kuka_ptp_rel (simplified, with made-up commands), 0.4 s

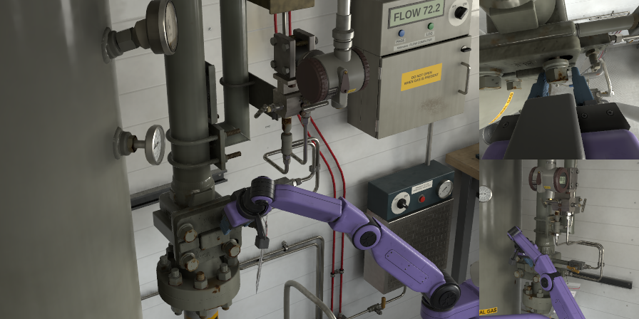R joints -39 9 40 23 -43 103 58, 578 189 1309, 43 -52 -74, -71 -70 8, 43. Camera 150 1709 2285, 23 -86 -46, -97 -25 -3

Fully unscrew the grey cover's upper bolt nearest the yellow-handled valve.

PTP_REL {A1 -5.47, A2 12.46, A3 -11.29, A4 15.71, A5 15.86, A6 -15.20, A7 8.30}
